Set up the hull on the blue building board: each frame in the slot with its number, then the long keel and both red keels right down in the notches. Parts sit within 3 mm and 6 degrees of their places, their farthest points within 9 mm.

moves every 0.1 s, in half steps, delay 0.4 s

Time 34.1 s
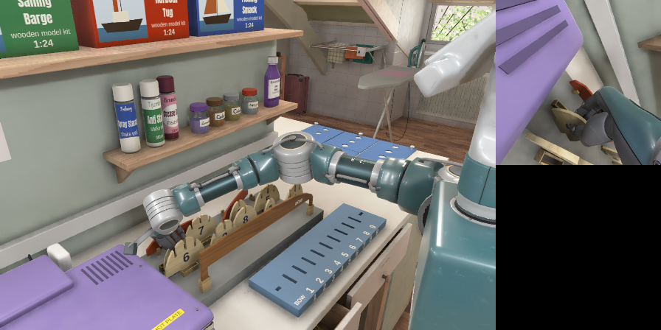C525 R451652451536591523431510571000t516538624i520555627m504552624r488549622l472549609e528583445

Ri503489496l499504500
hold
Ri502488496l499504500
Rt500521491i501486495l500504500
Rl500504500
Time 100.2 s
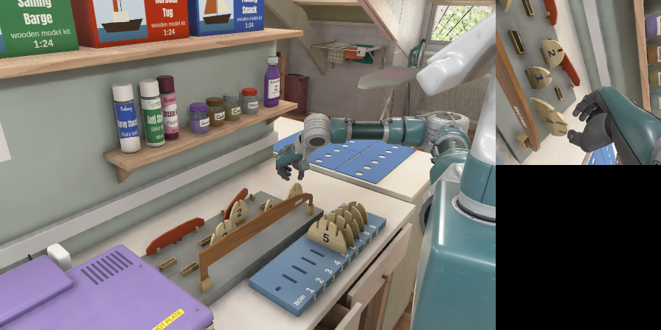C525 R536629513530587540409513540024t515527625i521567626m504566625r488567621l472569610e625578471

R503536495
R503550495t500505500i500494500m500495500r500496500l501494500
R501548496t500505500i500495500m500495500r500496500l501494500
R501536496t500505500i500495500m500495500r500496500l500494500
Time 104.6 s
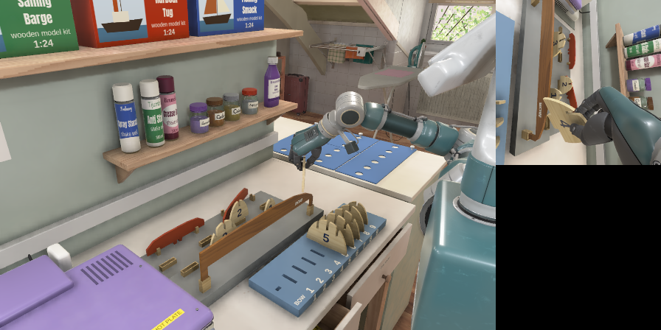C525 R541610493501587549402509485001t515539624i520556626m504554625r488549622l472559610e641588463

R513500453499462502500
R513500453499464502500e514522484
R513500453499464502500e509520487
R513510455498462500500e513518486
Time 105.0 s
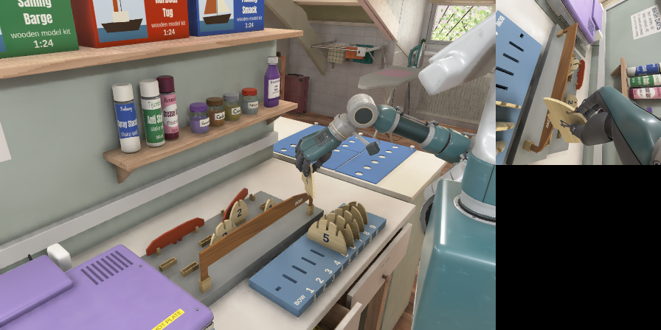C525 R544610484486588546409507458001t515539624i520556626m504554625r488549622l472559610e646592459

R513526455498462500500e513520484
R513552455499462502500
R513572455499462502500
R513584455499464502500
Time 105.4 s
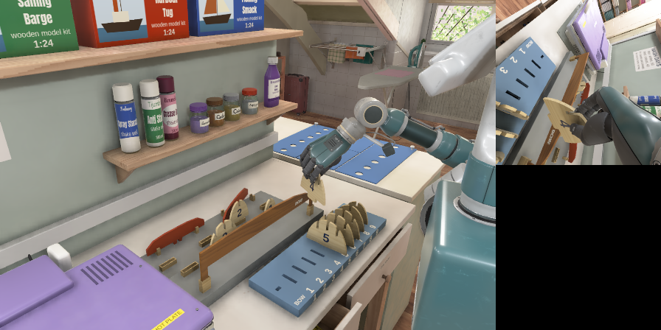C525 R546611474473588540424506435001t515539624i520556626m504554625r488549622l472559610e649596456

R512586458499466502500e516518475
R510584465499472502500e512518481
R506574476500480500500e507512488
R505554486500488500500
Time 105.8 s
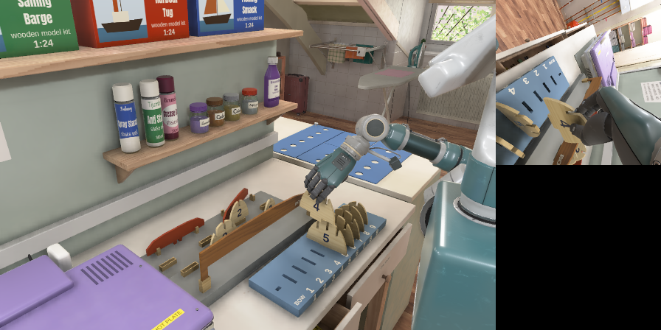C525 R548625465462587530444504417001t515539624i520556626m504554625r488549622l472559610e653600451

R501528496
R501512498
hold
hold
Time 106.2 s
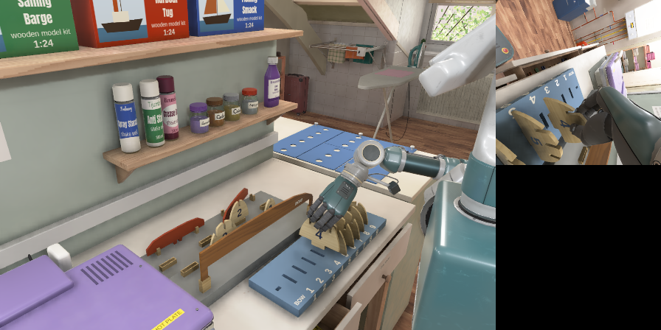C525 R550641459456587523458504409001t515539624i520556626m504554625r488549622l472559610e655602448

hold
hold
hold
R498498499
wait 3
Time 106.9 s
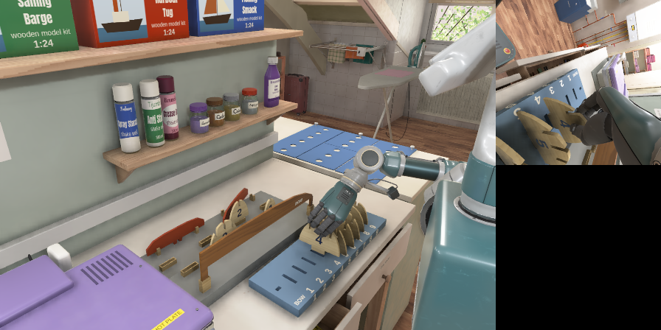C525 R550642459456587523459503409001t515539624i520556626m504554625r488549622l472559610e655602448

R497502497501502498500
R497506497505506497500
R497510497505508497500
R498510499503506497500
R500510498
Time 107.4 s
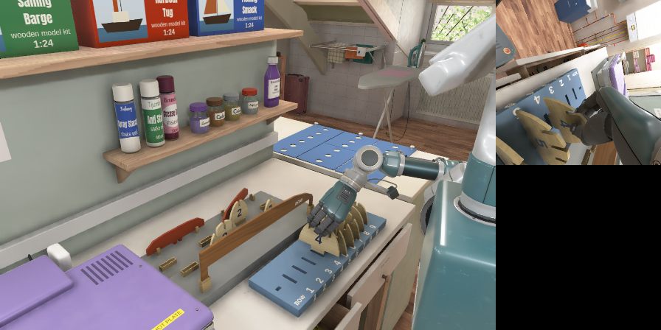C525 R550642459457587523458503409001t515539624i520556626m504554625r488549622l472559610e654602448

R500510498
R500510498
R500508498
R500510498
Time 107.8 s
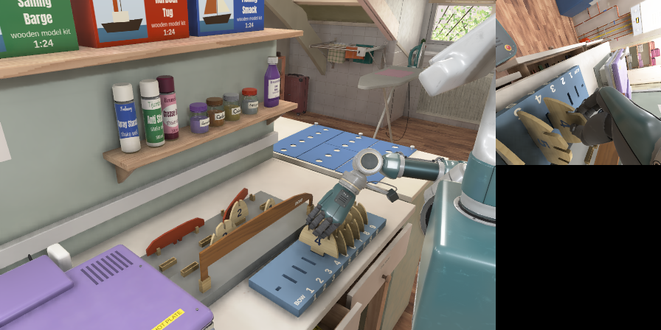C525 R549644459460587527455507411001t515539624i520556626m504554625r488549622l472559610e655601449

R500510500
R500510500
R500510498
R500510498
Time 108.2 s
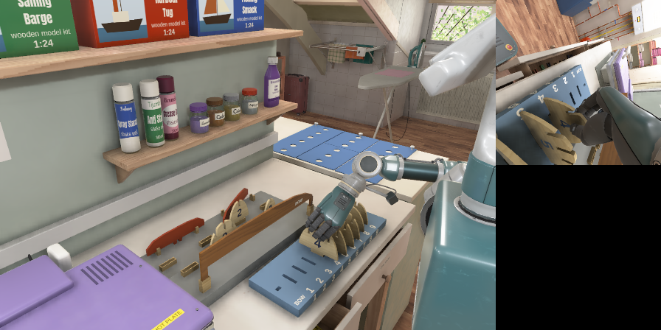C525 R549646460460587527455507411001t515539624i520556626m504554625r488549622l472559610e655601449

hold
hold
R500504500t501512496i500492497r500498499
R500500498t500504499i500497499m500499500r500499500
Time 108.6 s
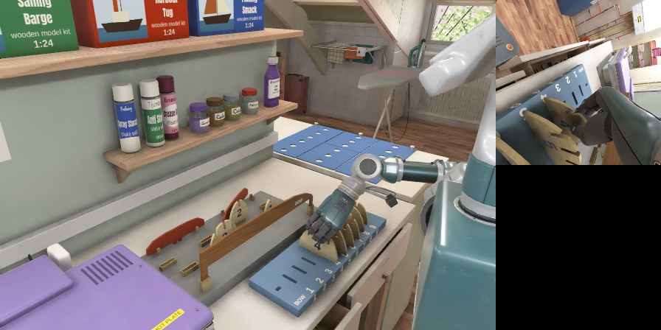C525 R549648460459587527455507411000t515539624i520556626m504553624r488549622l472559610e655601449

R498498499t500499500i500501500m500501500r500501500
R497492497t500499500i500501500m500502500r500502500l500502500
R497484497t500498500i500502500m500502500r500502500l500503500
R499472496t500498500i500502500m500503500r500503500l500503500e501506498
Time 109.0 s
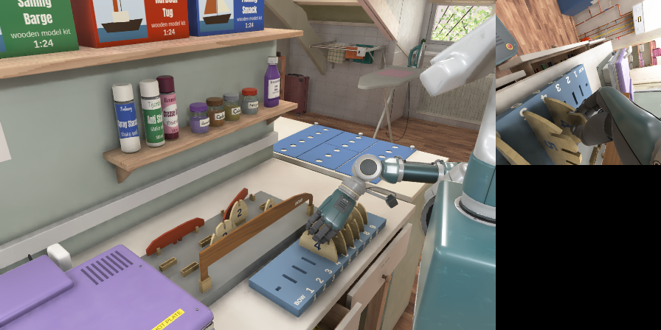C525 R549648460459587528455507411001t515539624i520557626m504553624r488549622l472559610e655601449

R500446498t500494500i500506500m500506500r500507500l500506500e500504500
R500420498t500491500i500508499m500510500r500515500l500508500e497504503
R499408496e488496511
R497412497i500503500e487494516
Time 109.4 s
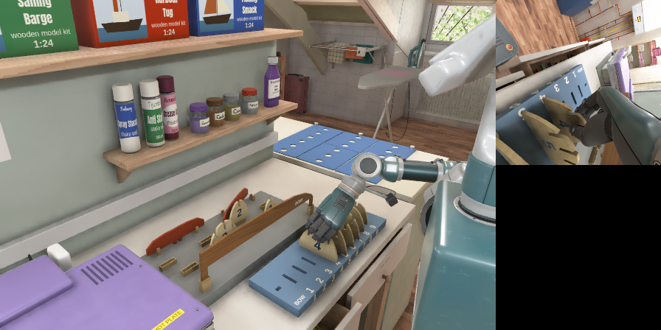C525 R549646460460587527455507411006t515537624i520559626m504556625r488551622l472561610e655601449

R491434496500506500500m500502501
R481458499502512500500
R465480499501522498500
R452494498501532498500
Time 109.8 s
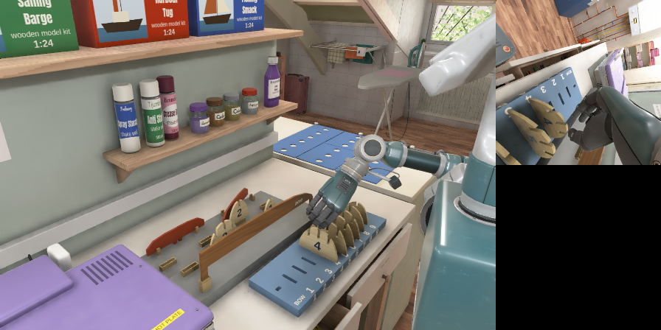C525 R549629459460587527455507411023t515528624i521566625m504565625r488565622l472569610e653600451

R445500495500536500500
R445500495500538500500
R445500495502538500500
R443500496502538500500
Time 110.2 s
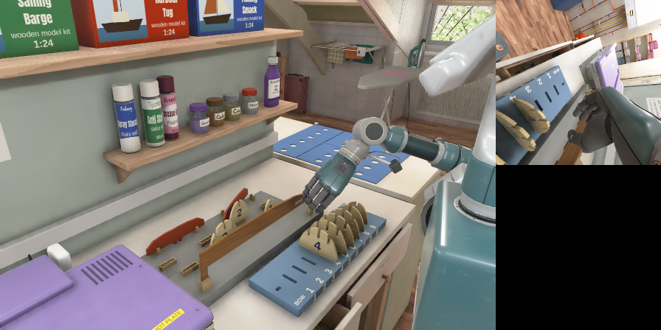C525 R544622460464588532444508417024t515528624i520567626m504567626r488567622l472569610e649595456

R443500496502538500500
R444500498500538498500
R446500497500538498500
R446500497502538500500
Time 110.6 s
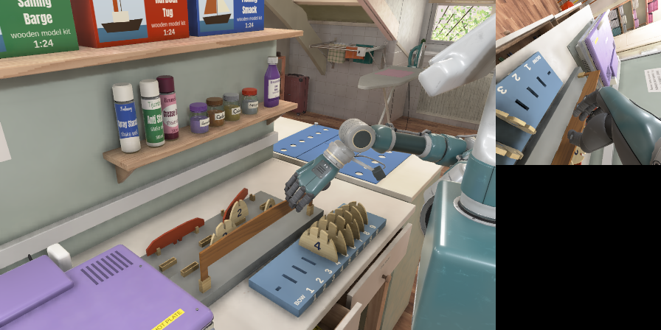C525 R533622460475587542424509435024t515527624i520567626m504567626r488567622l472569610e640587464

R445500495502538500500e418452527
R443500496500538500500e413448522
R444498498500538500500e409452515
R446498497502538500500e407456509
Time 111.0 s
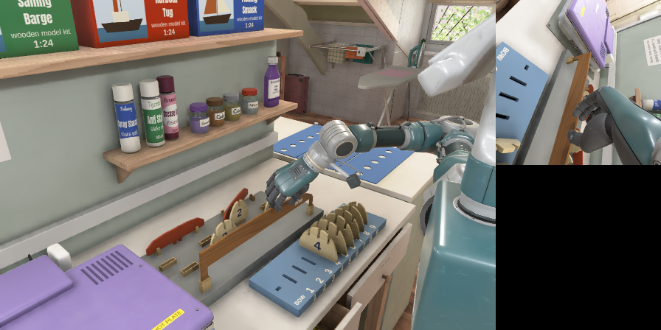C525 R521622460488588547410510459024t515527624i520567626m504567626r488567622l472569610e624577472

R446498497502538500500
R446500497502538500500
R444500500502538500500
R444498500502536500500
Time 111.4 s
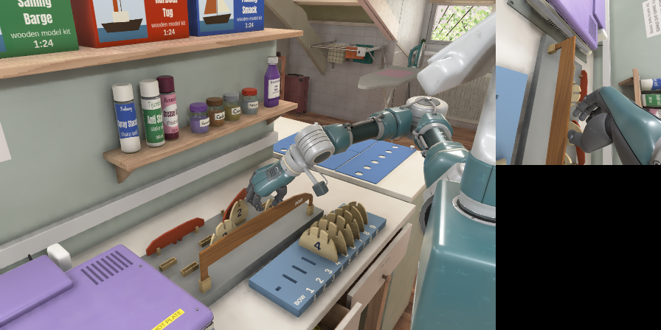C525 R510622460502587548402511485024t515527624i520567626m504567626r488567622l472569610e604566476

R446498499500536500500
R446500497500538500500e412484477
R446502497501538498500e413484473
R448508499501534498500e418494471
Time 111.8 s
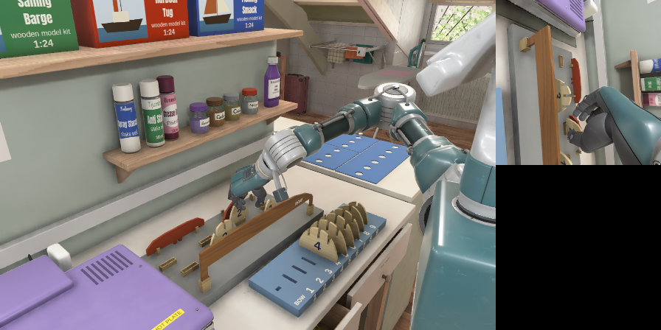C525 R498622461516587547401511513024t515527624i520567626m504567626r488567622l472569610e583560474

R458524498502528500500e434508477
R473538499502520501500e450518484
R487536499502510500500
R498524499
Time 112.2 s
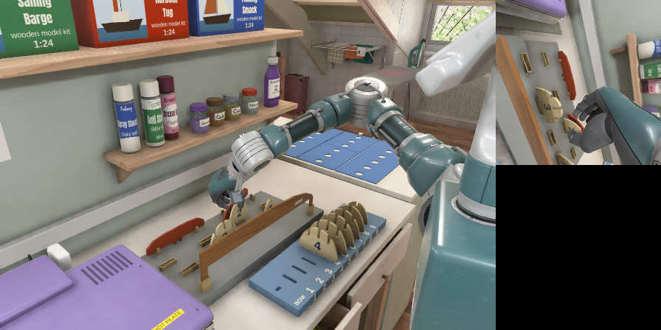C525 R487622461529587540409512539024t515527624i520567626m504567626r488567622l472569610e565557468

R501510498
hold
hold
hold
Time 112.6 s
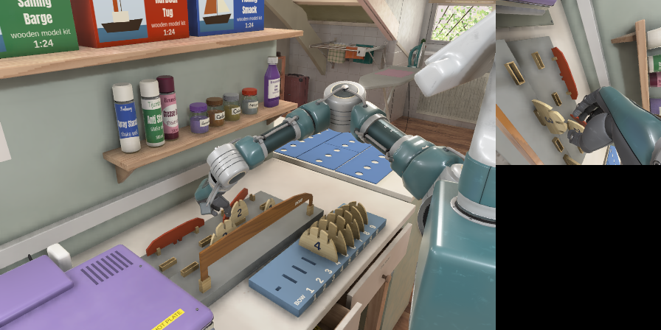C525 R481629461534586537414512550024t515527624i520567626m504567626r488567622l472569610e558560466

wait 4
R503518495t500505500i501493500m500494500r500494500l500494500
R505536495500502500500
R503550497t500505500i500493499m500494499r500494499l500494499
R501548498t500504500i500493499m500494499r500494499l500493499
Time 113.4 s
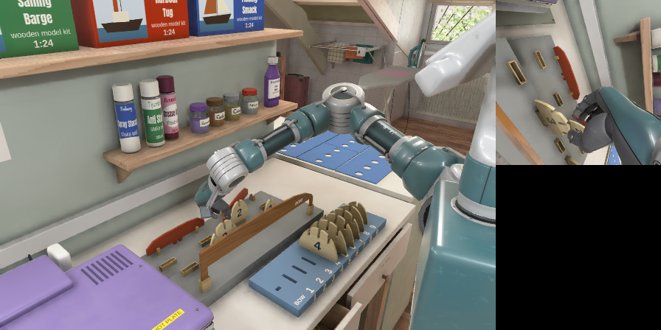C525 R482630461534586537414512550024t515527624i520567626m504567626r488567622l472569610e558560466

R501536496t500504500i500494500m500495500r500494500
R501520496t500504500i500495500m500496500l500495500e496506499
Rt500501500i500498500m500495500r500495500l501496500
Rt500499500i500500499m500495500r500495500l501495500
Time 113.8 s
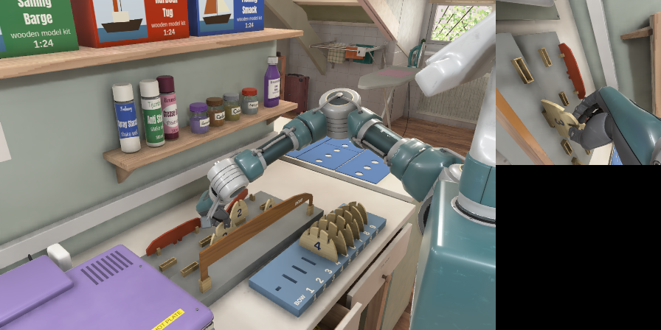C525 R482639461535586537415513551010t515533624i521558625m504559625r488559621l472561609e556565466

Rt500502499i500498499m500501500r500495500l500495500
Rt501512497i499493498m500500499l500496500
Rt502520493i499489496m500498498
Rt503525490i499485494m500495497
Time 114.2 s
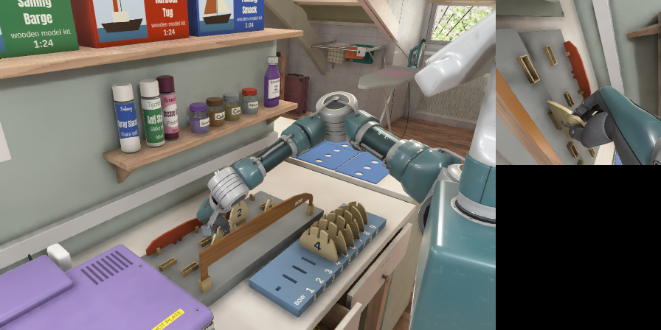C525 R482642461534586537415512550005t515534625i521555626m504553625r487552622l473555609e555565466

Rt502522491
Ri498483493m501495498r501496498
Rl500504500
Ri499490496
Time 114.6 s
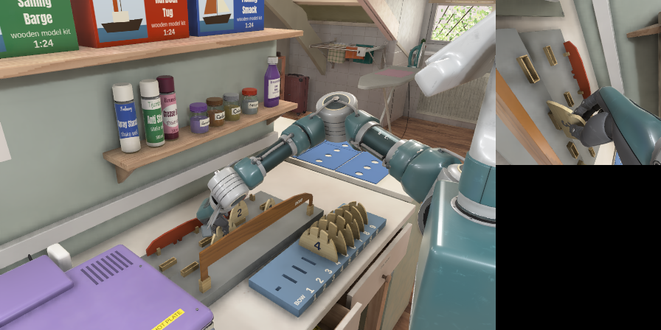C525 R482642461534586537415512550001t516538624i522556626m504553624r487550622l472551609e555565466

R501500498m500496498r500498499l500504500
Rl500505500
Rl500505500
Ri498489496
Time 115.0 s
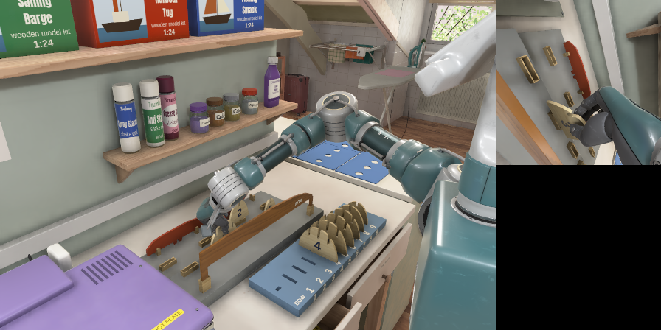C525 R482642461534586537415512550001t516538624i521555626m505552624r488548621l473554609e555565466

hold
hold
hold
hold
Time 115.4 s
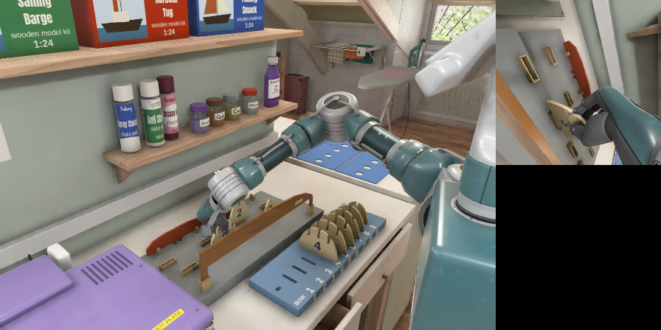C525 R482642461534586537415512550001t516539624i522556626m504553624r487549621l472559609e555565466

R501488498
R501472498
R505440497500496502500
R511414495500492502500
R525398494500482502500e555454513
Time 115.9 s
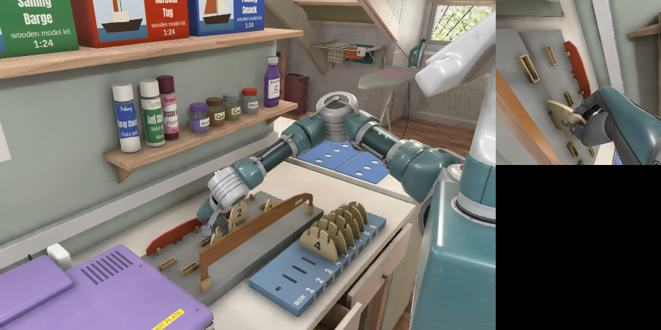C525 R482642461534586537414512550001t516539624i521556626m504553624r487549621l472560609e555565466

R539396490498472500500e572458517
R548402488498464500500e587468519
R550416487499462502500e592482520
R551444489500460502500e589500519
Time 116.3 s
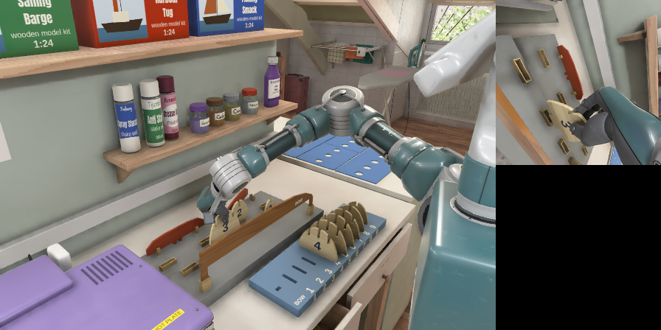C525 R484628460532587538412511547001t516539624i521557626m504553624r487549621l472560609e563558468

R551472489499460502500e589518519
R553492489498462500500e586528515
R553498489499462502500e587532511
R551500489499462502500
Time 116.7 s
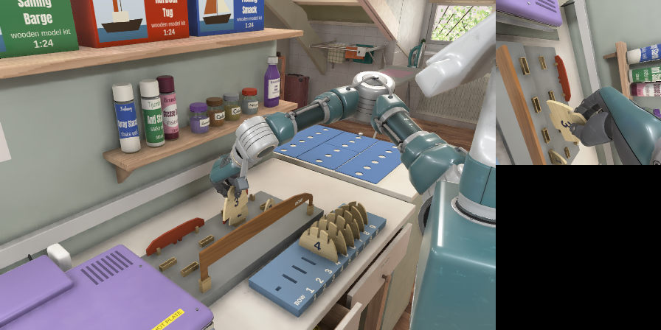C525 R493609459519587545403510522001t516539624i521557626m504553624r487549621l472560609e582554472

R551498489499462502500
R553498489499462502500
R553500489499460502500
R551498489500460502500
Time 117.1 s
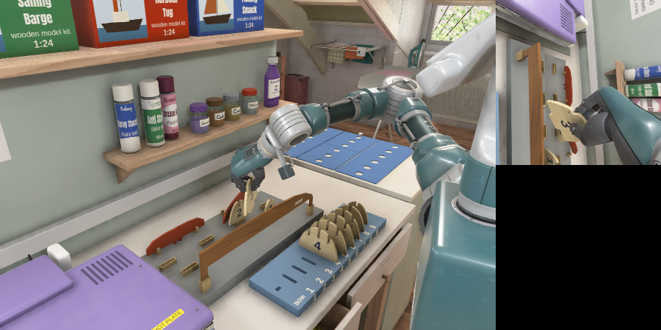C525 R503608457505588548401509493001t516539624i521557626m504553624r487549621l472560609e600560475

R551498491500460502500
R551500491498462500500
R551504491498462500500
R551518491499460502500
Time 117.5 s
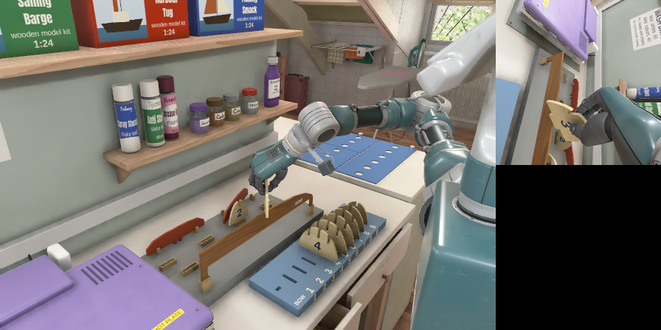C525 R514608455490588546406507465001t516539624i521557626m504553624r487549621l472560609e618570474

R551540491499460502500
R551564491500460502500
R551582491500460502500e559556454
R549588492499462502500e554552453
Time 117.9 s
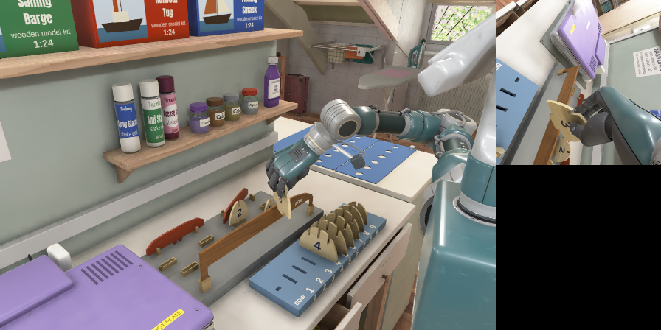C525 R524608454476588541420506441001t516539624i521557626m504553624r487549621l472560609e632581468

R548590492499462502500e547540457
R540588494500468500500e535522468
R528578495500478500500e523516478
R516556496500488500500e512502489
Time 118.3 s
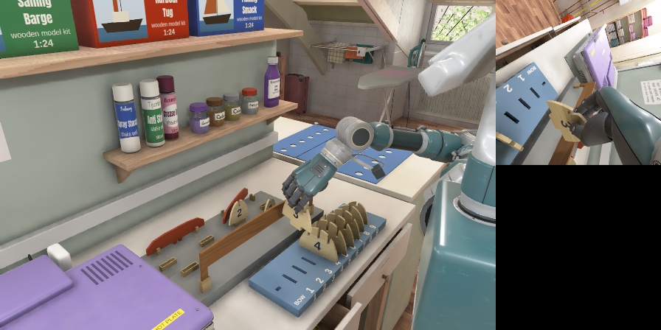C525 R535623452464588532440504420001t516539624i521557626m504553624r487549621l472560609e645592460

R505532497e505494497
R501512498e502494500
Re502496500
hold
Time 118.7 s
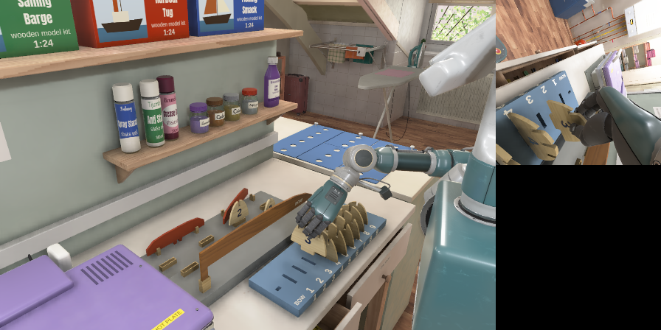C525 R542641451458587523457503410001t516539624i521557626m504553624r487549621l472560609e650595455

hold
hold
hold
R498502499504500499500
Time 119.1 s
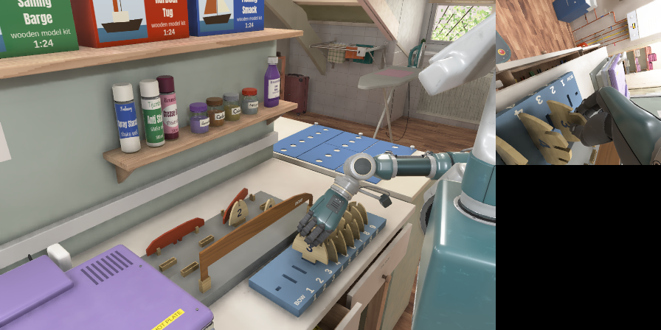C525 R542644451457587523458504409001t516539624i521557626m504553624r487549621l472560609e650594455

R495506497507502496500
R497510497507502496500e496484507
R499510496e499484504
R500508498e500490502
R500508498
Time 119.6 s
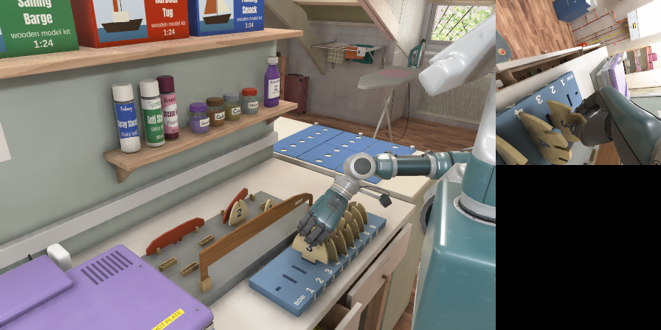C525 R542644451458587525458505410001t516539624i521557626m504553624r487549621l472560609e650593456

R500510498
R501510498
R500512500
R500514500
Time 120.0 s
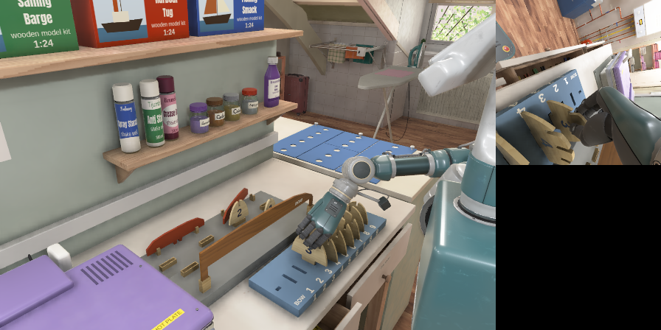C525 R542646451459587527457508410001t516539624i521557626m504553624r487549621l472560609e649591457

R500514498e497492503
R500514498e497486505
R500510498e499490502
R500508500e500498500
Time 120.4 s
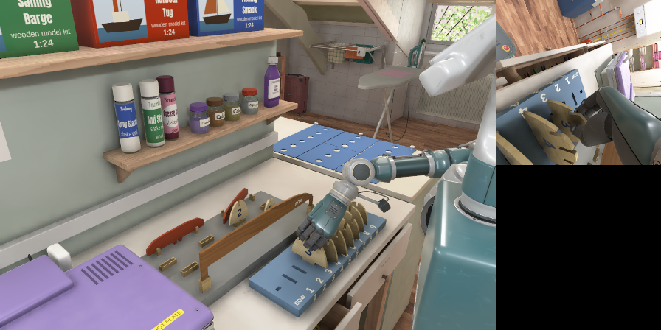C525 R542648451459587527457508410000t516539624i521557626m504553624r487549621l472560609e649590457

Re500500500
hold
hold
R500502498t500510496i500494498m500498499r500499500
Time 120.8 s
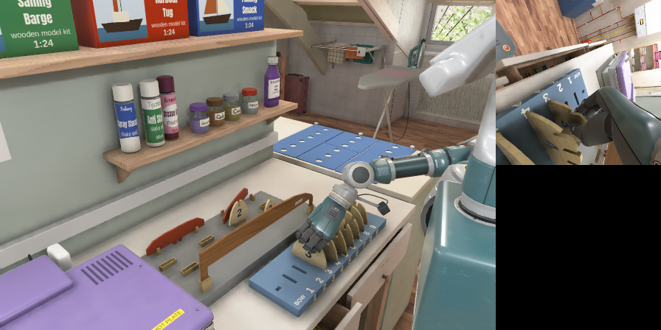C525 R542649451459587527457508410000t516539624i521557626m504553624r487549621l472560609e648588458

R500500498t499500500i500499500m500499500r500499500
R500496498t500499500i500501500m500501500r500501500l500501500
R500492498t500499500i500502500m500502500r500502500l500502500
R499482496t500499500i500502500m500502500r500503500l500503500
R499470496t500498500i500502500m500503500r500503500l500504500
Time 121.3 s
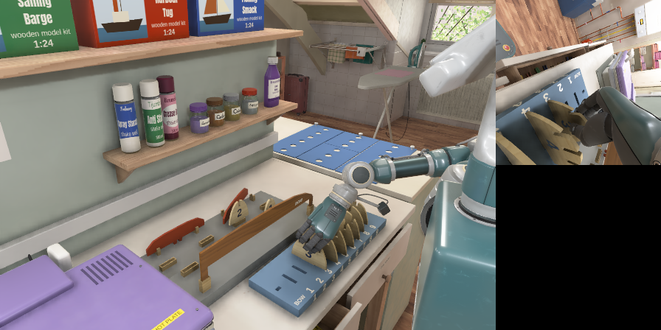C525 R542649451459587527457508410002t516538624i521557626m504553625r487549622l472560609e648589458

R499444496t499491500i500508499m500509500r500511500l500508500
R500418498t499491500m500510500r500516500
R496404501500504500500i500505499r500512500l500503500
R489408507500510500500
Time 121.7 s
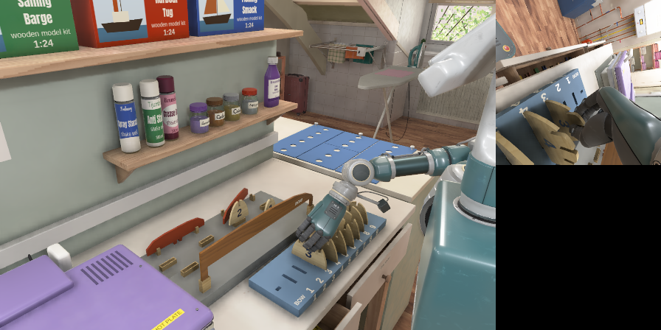C525 R542646451459587527457508410007t516536624i521560627m504556625r487552622l472563609e649589457

R476432519501520498500m500501501
R466458527501528498500
R459480533502534500500
R458494538500538500500
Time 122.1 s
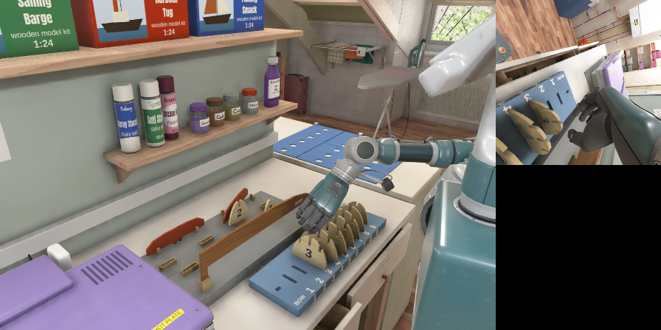C525 R541627452460587528454508411023t515528624i521567625m504566625r487566622l472569609e649589457

R456498538502540500500i500499500
R456500538502540500500
R458500538502540500500
R458500538502538500500
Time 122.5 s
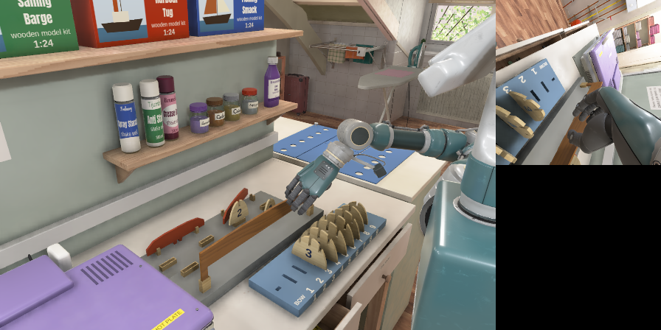C525 R533621460469587537435509425024t515527624i521567625m504566626r487567622l472568609e642585463

R458500538502538500500
R458500538500538500500
R458500538500540500500
R458498538502540500500e445478518
